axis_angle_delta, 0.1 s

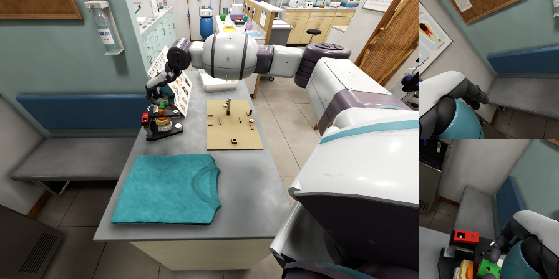R 746 -364 163, 0 0 -100, 91 42 0, 10, tips 24 36 133, 26 76 136, 9 55 80. L 721 175 467, 1 0 -100, -100 0 -1, 119, tips 22 14 152, 30 -130 154, 6 -130 154. Base. Head -47 45. Camera 167 -59 573, 48 -51 -71, -73 -68 0

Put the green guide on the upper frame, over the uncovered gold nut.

right position: 3.7 1.3 0.7; rotation: 0.00 0.00 1.00 10.0; gripper: 0.0; thumb: 0.1 0.2 -0.1; index: 0.0 -0.4 -0.2; middle: 0.0 0.0 0.0
left position: 0.0 0.0 0.0; rotation: -0.99 0.08 -0.13 0.1
base: 0.0 0.0 0.0
